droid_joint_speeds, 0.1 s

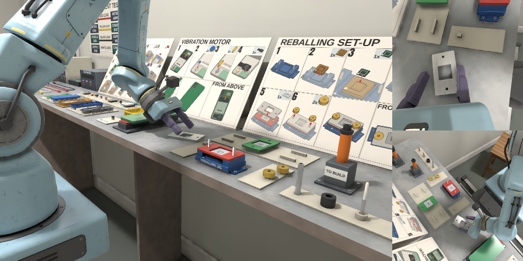R joints 2 34 33 132 -101 80 -40, 448 18 30, 26 -70 -67, -94 -35 0, 58. Torso joints 413. Camera -29 -548 237, 66 70 -27, 73 -69 2

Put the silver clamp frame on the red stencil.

[0.00, 0.12, -0.07, -0.01, -0.11, -0.03, 0.10, 0.20, 0.000]
